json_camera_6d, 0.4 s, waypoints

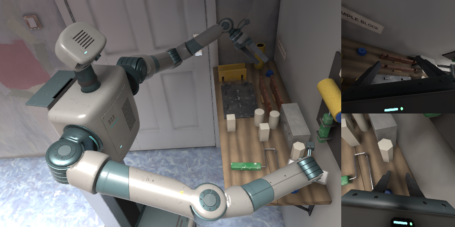R 535 234 1053, 43 23 87, 83 26 -48, 54. L 469 -274 1392, 71 70 6, -1 10 -100, 128. Base. Camera 997, -16 -72 -67
{"right": {"position": [0.535, 0.234, 1.053], "rotation": [0.339, -0.938, 0.077, 0.835, 0.262, -0.485], "gripper": 0.054}, "left": {"position": [0.469, -0.274, 1.392], "rotation": [0.706, -0.704, -0.078, -0.014, 0.096, -0.995], "gripper": 0.128}, "base": [0.000, 0.000, 0.000]}

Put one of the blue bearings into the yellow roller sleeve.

{"right": {"position": [0.495, 0.258, 1.040], "rotation": [0.678, -0.728, 0.105, 0.613, 0.481, -0.627], "gripper": 0.054}, "left": {"position": [0.469, -0.274, 1.392], "rotation": [0.706, -0.704, -0.078, -0.014, 0.096, -0.995], "gripper": 0.128}, "base": [0.000, 0.000, 0.000]}
